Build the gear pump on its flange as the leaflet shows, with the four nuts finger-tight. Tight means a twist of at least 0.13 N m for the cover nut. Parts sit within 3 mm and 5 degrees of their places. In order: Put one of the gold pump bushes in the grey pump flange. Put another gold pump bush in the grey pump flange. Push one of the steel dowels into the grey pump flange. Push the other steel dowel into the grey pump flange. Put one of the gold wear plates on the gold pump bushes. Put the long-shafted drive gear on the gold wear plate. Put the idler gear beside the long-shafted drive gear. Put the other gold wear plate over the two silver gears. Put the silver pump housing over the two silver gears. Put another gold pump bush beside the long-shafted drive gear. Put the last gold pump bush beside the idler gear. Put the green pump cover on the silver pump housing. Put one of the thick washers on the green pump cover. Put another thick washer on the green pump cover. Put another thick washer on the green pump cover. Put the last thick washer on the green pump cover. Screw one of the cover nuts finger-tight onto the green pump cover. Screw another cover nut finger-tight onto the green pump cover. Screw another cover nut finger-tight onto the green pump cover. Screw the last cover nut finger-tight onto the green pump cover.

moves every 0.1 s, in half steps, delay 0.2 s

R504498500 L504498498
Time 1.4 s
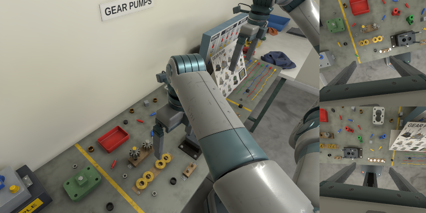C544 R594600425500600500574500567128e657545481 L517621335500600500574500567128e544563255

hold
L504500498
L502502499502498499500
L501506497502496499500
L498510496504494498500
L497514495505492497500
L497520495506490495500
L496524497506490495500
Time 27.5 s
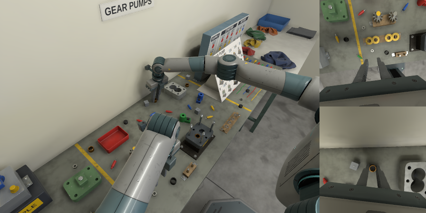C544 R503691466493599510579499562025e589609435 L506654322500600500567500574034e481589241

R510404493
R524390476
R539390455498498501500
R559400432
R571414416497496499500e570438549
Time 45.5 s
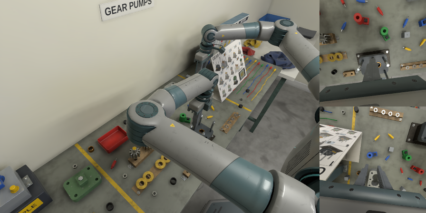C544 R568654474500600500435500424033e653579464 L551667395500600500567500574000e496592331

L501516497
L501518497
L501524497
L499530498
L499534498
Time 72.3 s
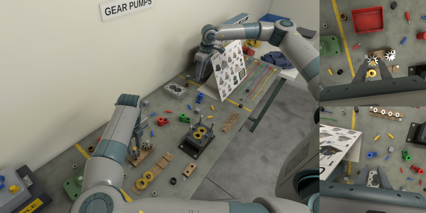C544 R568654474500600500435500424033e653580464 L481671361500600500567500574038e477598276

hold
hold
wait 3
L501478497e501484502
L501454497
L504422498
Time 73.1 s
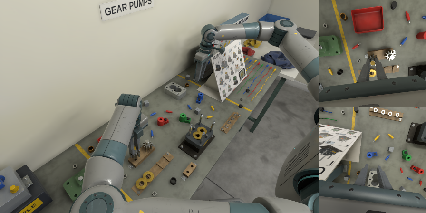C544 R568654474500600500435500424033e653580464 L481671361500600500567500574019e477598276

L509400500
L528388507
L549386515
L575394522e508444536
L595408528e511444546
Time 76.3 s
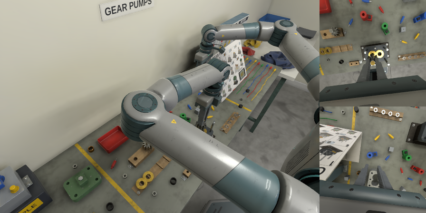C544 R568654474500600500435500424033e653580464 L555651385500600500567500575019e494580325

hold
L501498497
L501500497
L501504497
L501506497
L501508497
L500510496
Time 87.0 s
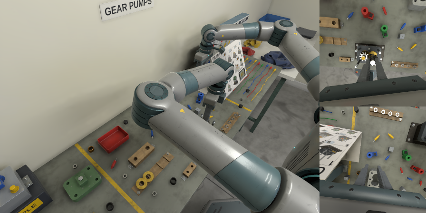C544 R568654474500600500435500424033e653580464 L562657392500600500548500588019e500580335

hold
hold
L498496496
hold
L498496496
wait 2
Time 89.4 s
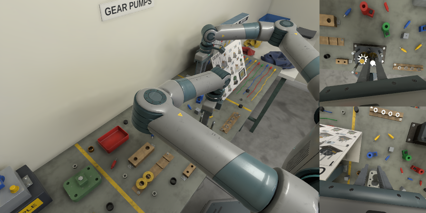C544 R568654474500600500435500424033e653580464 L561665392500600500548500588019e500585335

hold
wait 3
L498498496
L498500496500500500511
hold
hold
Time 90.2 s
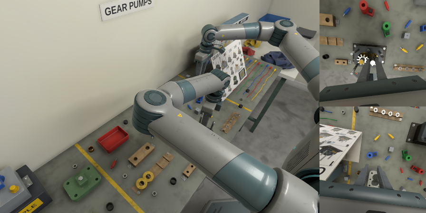C544 R568654474500600500435500424033e653580464 L561666392500600500548500588019e500586335

hold
L501498497
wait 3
L501476497
L501452497
L500424496
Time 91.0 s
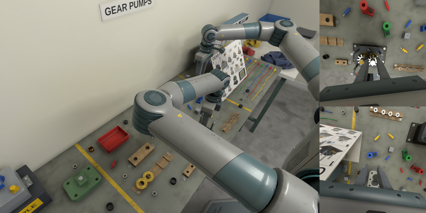C544 R568654474500600500435500424033e653580464 L561666392500600500548500588030e500586335

L494412492500502500500e499446483
L468418471500504500500e479450455
L437436446500508500500
L411466423500508500500
L397492414500508500500
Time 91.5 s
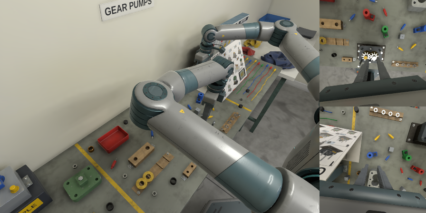C544 R568654474500600500435500424033e653580464 L557650389500600500550500587030e497575328

L394512411500508500500
L395522413500510500500
L397530414500510500500e450532375
L397534414498510501500e457534376
L399540413498508501500e467532378
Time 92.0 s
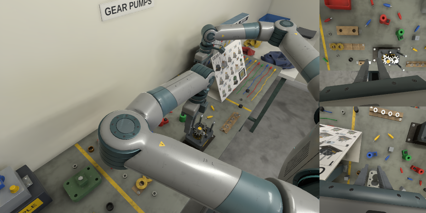C544 R568654474500600500435500424033e653580464 L532652369500600501557499582030e483580302

L400544414498508501500
L401548416500508500500
L402552418500508500500
L404560419499508503500
L406564423499510503500
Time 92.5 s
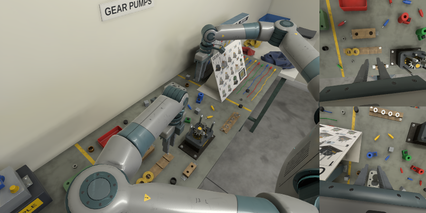C544 R568654474500600500435500424033e653580464 L512661353501600501561499579030e477588274

L412574426499510503500e503538408
L421580436500508500500
L445576453500506500500
L467564471501504502500
L487542486
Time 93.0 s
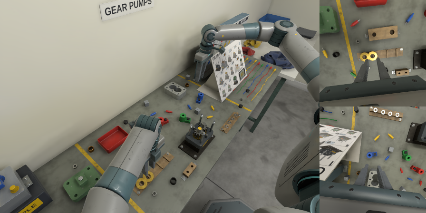C544 R568654474500600500435500424033e653580464 L493679337501600500566499575030e478597255

L497520495
hold
hold
hold
hold
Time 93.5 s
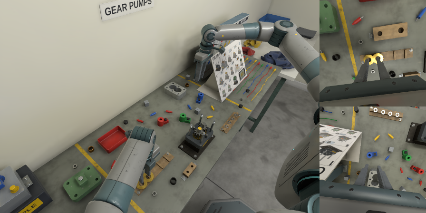C544 R568654474500600500435500424033e653580464 L492683336500600501567500574030e478600253

hold
L504498503
hold
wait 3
L502500499500500500540
L502502499500500500540
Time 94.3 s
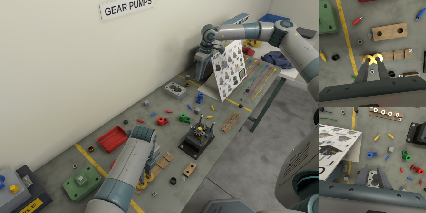C544 R568654474500600500435500424033e653580464 L492683337500600501567500574030e478600254

L502508499500500500540
L504512498500500500534
L503522496
L503530496
L503532496
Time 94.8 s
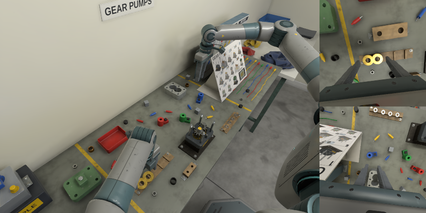C544 R568654474500600500435500424033e653580464 L493685337500600500567500574104e478601254

L502526499
L502516499
hold
hold
hold
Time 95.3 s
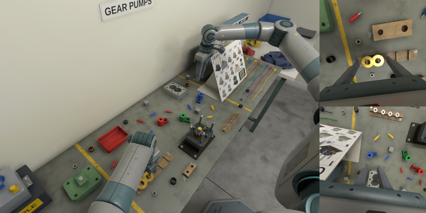C544 R568654474500600500435500424033e653580464 L493691337500600500567500574104e478604255

L502498499500500500460
L502498499500500500460
L502498499500500500460
L502498499500500500490
L502498499500500500490
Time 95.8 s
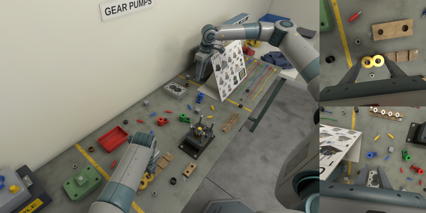C544 R568654474500600500435500424033e653580464 L493691337500600500567500574087e478604255

L502498499500500500490
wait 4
L502476499
L503452501
L512426507e497464508
L528410518e497456521
L550406536e495452551
L569410554e494454571
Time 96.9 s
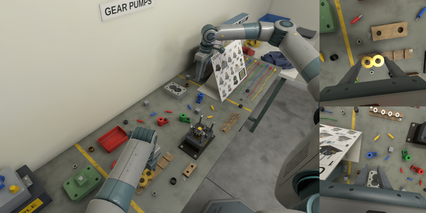C544 R568654474500600500435500424033e653580464 L494681338500600501567499574087e478598255

L583418565
L591422570
L593428571
L596430572
L598436571
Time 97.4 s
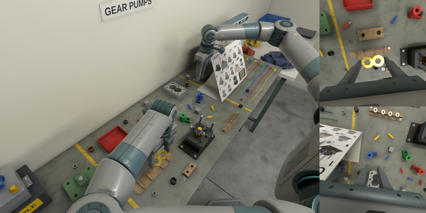C544 R568654474500600500435500424033e653580464 L511663352500600500567500574087e477589274

L597438574e524452617
L599444575
L600446577
L603452578
L603460578
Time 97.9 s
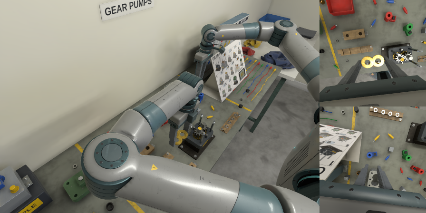C544 R568654474500600500435500424033e653580464 L532650368500600500567500574087e483579299

L604474579
L601494578
L585530564
L564564547e535536574
L536578525e517548545
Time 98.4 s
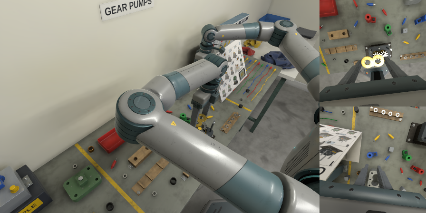C544 R568654474500600500435500424033e653580464 L554647385500600500567501574087e495575325

L515572508e507542525
L504546498e500530509
hold
hold
hold
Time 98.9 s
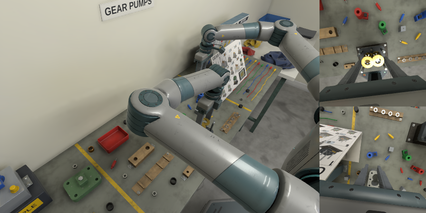C544 R568654474500600500435500424033e653579464 L558660389500600500567500574087e497582331

hold
L499498498
hold
hold
L498498496
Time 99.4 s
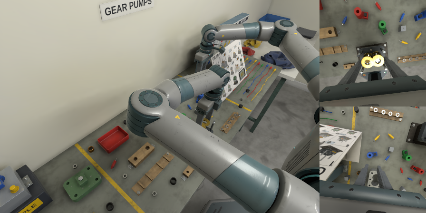C544 R568654474500600500435500424033e653580464 L558660389500600500567500574087e497582331

L497498495
hold
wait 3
L501500497
L501502497
L501506497
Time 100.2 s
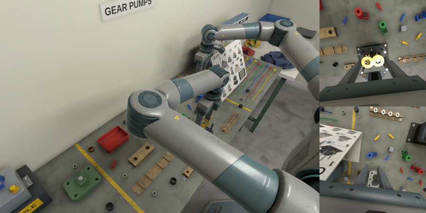C544 R568654474500600500435500424033e653579464 L558660389500600500567500574087e497582330

L501508497
L501508497
L501508497
L501510497
L501510497
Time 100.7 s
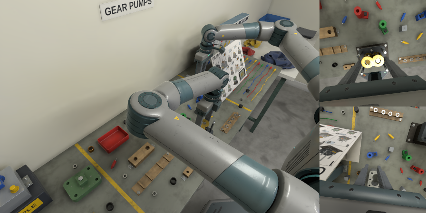C544 R568654474500600500435500424033e653579464 L558662389500600500567500574087e497584331

L499512498
L498510496
L498510496
L499510498
L501510497
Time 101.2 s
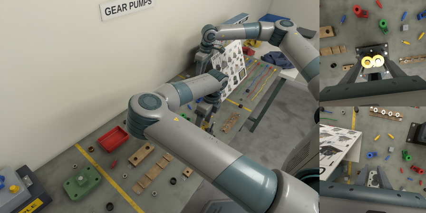C544 R568654474500600500435500424033e653580464 L558665389500600500567500574087e496586331

L501510497
L501508497
hold
hold
hold
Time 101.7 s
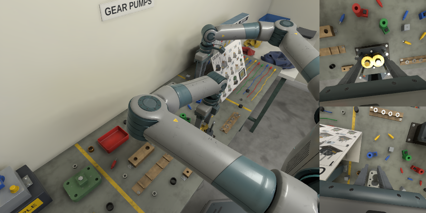C544 R568654474500600500435500424033e653580464 L558667389500600500567500574087e496587331

hold
hold
hold
L503498496
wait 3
L501500497500500500511
hold
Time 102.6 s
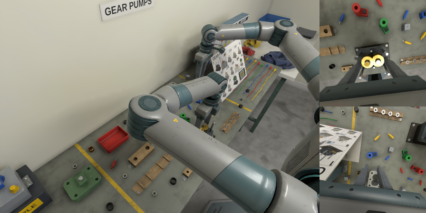C544 R568654474500600500435500424033e653579464 L558667389500600500567500574087e497587332

hold
hold
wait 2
R484506503500500500540 L500476496
R466516512500500500540 L500452496
R440530524500500500540 L499426498
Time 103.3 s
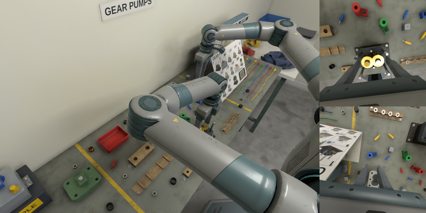C544 R567655475500600499435500424057e652580464 L558666389500600500567500574098e497587332

R420542533500500500538 L493416494500502500500
R407552537 L462422489500510500500
R402560540 L424440480500520500500
R403566539503500501500 L392464473500528500500
R412568533 L376482468500530500500e451506410
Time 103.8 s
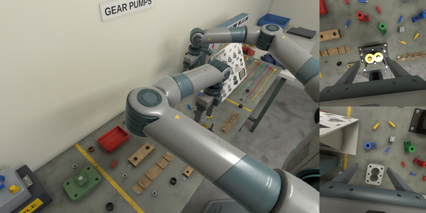C544 R551664482500600498435499424110e633586461 L553651388500600500571500571098e494578326

R434564524 L370494468500530500500e452516408
R459554517 L370500468500530500500e459518413
R482532509 L370502468500532500500e463524418
R495514503 L370504468501532502500e469520420
L368506469501532502500
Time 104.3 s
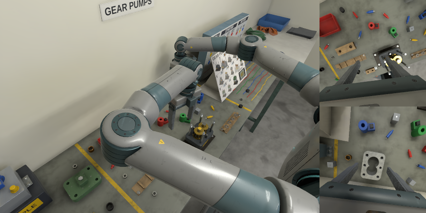C544 R538677487500600499435500424110e616596455 L522650381501600500586499550098e484581306

L367508467499530503500
R501498497 L367510467499530503500
L368510469501532502500
L371510470501532502500
L375510470501530502500e492516464
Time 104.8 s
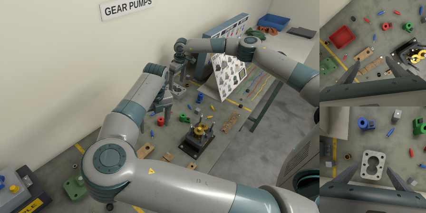C544 R537677487500600500435500424110e616596455 L496652375501600500595499531098e480585291

L395508474501524502500e495510480
L420508480501518502500
L455504488499512503500
hold
L496498497
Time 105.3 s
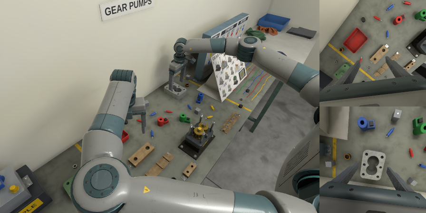C544 R537677487500600500435500424110e616596455 L475654370501600500599499514098e478588285

hold
hold
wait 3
L504498500
R504498500
hold
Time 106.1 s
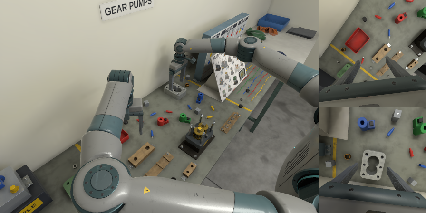C544 R537677487500600500435500424110e616596455 L474654370500600500599500514098e478588285

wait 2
R501498497 L502498499
hold
R501504497
R502512499500502500500
R502524499
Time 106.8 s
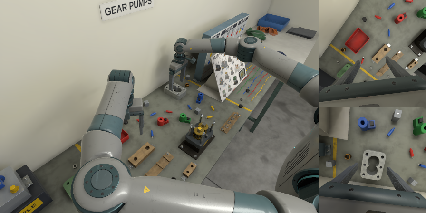C544 R537678487500600500435500424110e616597455 L474654370500600500599500514098e478588285

R500536500500504500500
R499546498500506500500
R499550498
R502546499
R504538498
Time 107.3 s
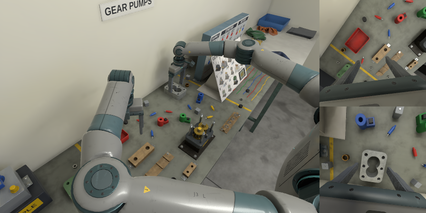C544 R537685488500600499433500426110e614601454 L474654370500600500599500514098e478588285

R504524498
R504512498
hold
hold
hold
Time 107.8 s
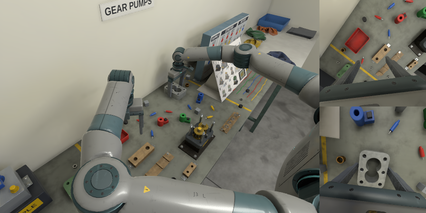C544 R537691488500600499433500426110e614605454 L474654370500600500599500514098e478588285

R501498497501500502460
R501498497501500502460
R504498498500500500460
R504498498500500500490
R504498498500500500490
R504498498500500500490
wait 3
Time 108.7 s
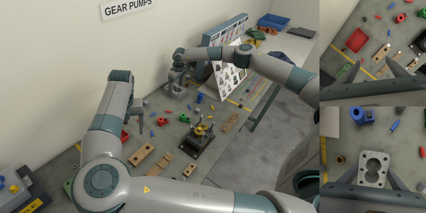C544 R537692488500600500433500426095e614605454 L474654370500600500599500514098e478588285

hold
R501476497
R501454497
R501422497500498500500
R503402492501494502500
R509392472501480502500
R515398447500468500500e523440511
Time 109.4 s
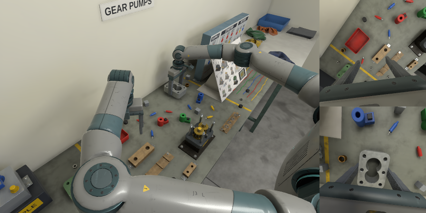C544 R537685488500600499433500426095e616599455 L474654371500600500599500514098e478588285

R518412425500458500500e530444512
R520426411500456500500e534448511
R523436403500454500500
R523440399500454500500
R524444396499454498500
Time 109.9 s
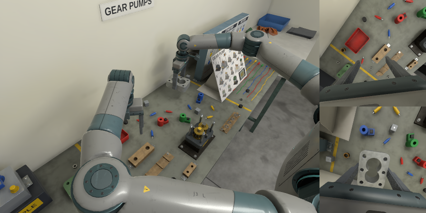C544 R540667475500600500454500411095e625587458 L474654370500600500599500514098e478588285

R525448393497454499500
R525452393497454499500
R524456391498454501500
R523456390500454500500
R525458389500456500500
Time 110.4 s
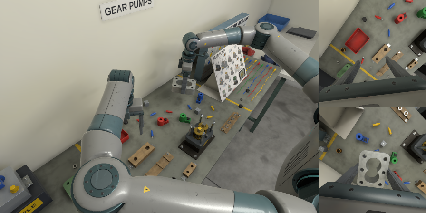C544 R545657453500600500487500401095e630580459 L474654370500600500599500514098e478588285

R525462389499456498500e489478492
R525464389497454499500e487478491
R525466389497454499500e481480489
R525470389498454501500e478478486
R524472387500454500500
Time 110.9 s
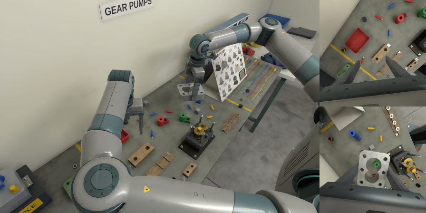C544 R550649427500600500524500403095e630575458 L474654370500600500599500514098e478588285

R526476386500454500500
R528480385499454498500
R527486388499454498500
R526498391498456501500
R523512399498458501500
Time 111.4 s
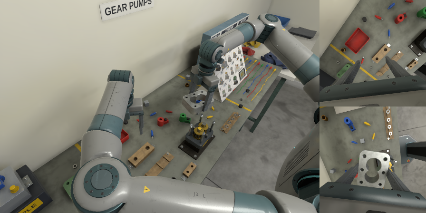C544 R555645406500600500553500415095e623571454 L474654370500600500599500514098e478588285

R519526423498466501500e459514484
R512532455500476500500e469520490
R508524479499486498500e483518497
R506510493e493512499
Re497504499
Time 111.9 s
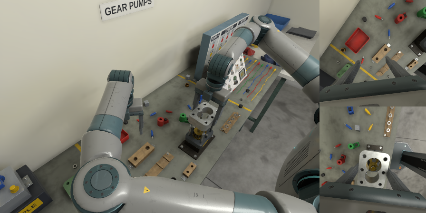C544 R558651389500600500573500432095e615573451 L474654370500600500599500514098e478588285

hold
hold
R502496499
R502498499
R502502499
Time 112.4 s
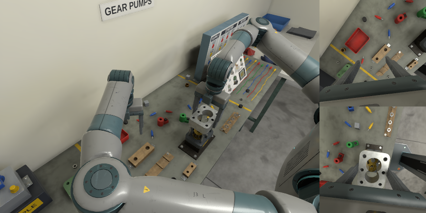C544 R558652388500600500574500433095e614574451 L474654370500600500599500514098e478588285

R502504499
R504506498
R504508498
R504508498
R504508498
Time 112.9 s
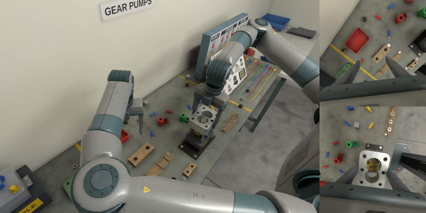C544 R558654388501600500574500433095e614575451 L474654370500600500599500514098e478588285

R502508499
R502506499
R502506499
R504506498
R504508498
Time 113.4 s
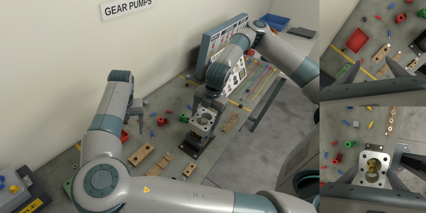C544 R558657388501600500574500433095e613577451 L474654370500600500599500514098e478588285

R504508498
R504508498
R502508499
R502508499
R502508499
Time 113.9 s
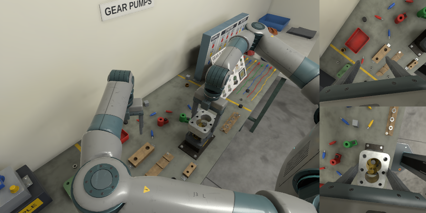C544 R558660388500600500574500433095e613579452 L474654370500600500599500514098e478588285

R504508498e497506499
R504506498e497506499
R504506498e497506499
R502506499e502508504
R502508499e502508504
